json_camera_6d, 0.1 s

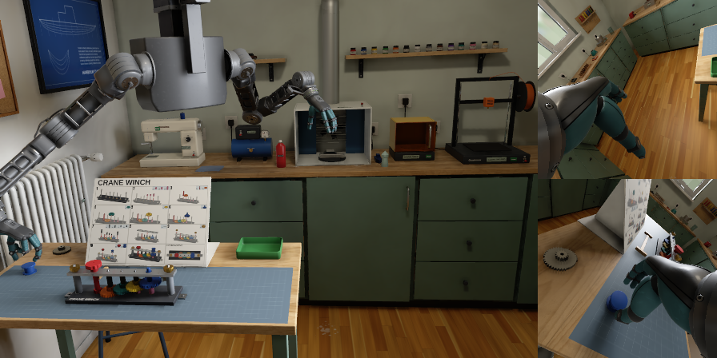R -796 255 1420, 4 96 28, 100 -2 -8, 56, tips 15 11 124, 24 82 125, 6 82 125, -10 40 66. L 208 -209 1790, 5 96 28, -63 -19 75, 96, tips 15 12 123, 21 -106 124, 4 -106 125, -13 -107 122. Base. Camera 660, -5 -96 -28
{"right": {"position": [-0.796, 0.255, 1.420], "rotation": [0.071, -0.281, 0.957, 0.997, -0.019, -0.080], "gripper": 0.056, "thumb": [0.015, 0.011, 0.124], "index": [0.024, 0.082, 0.125], "middle": [0.006, 0.082, 0.125], "ring": [-0.010, 0.040, 0.066]}, "left": {"position": [0.208, -0.209, 1.790], "rotation": [-0.773, 0.209, -0.599, -0.633, -0.187, 0.751], "gripper": 0.096, "thumb": [0.015, 0.012, 0.123], "index": [0.021, -0.106, 0.124], "middle": [0.004, -0.106, 0.125], "ring": [-0.013, -0.107, 0.122]}, "base": [0.000, 0.000, 0.000]}

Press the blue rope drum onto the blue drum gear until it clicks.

{"right": {"position": [-0.797, 0.258, 1.422], "rotation": [0.087, -0.283, 0.955, 0.995, -0.016, -0.096], "gripper": 0.056, "thumb": [0.015, 0.011, 0.124], "index": [0.024, 0.082, 0.125], "middle": [0.006, 0.082, 0.125], "ring": [-0.010, 0.040, 0.066]}, "left": {"position": [0.208, -0.208, 1.790], "rotation": [-0.773, 0.209, -0.599, -0.633, -0.187, 0.751], "gripper": 0.096, "thumb": [0.015, 0.012, 0.123], "index": [0.021, -0.106, 0.124], "middle": [0.004, -0.106, 0.125], "ring": [-0.013, -0.107, 0.122]}, "base": [0.000, 0.000, 0.000]}
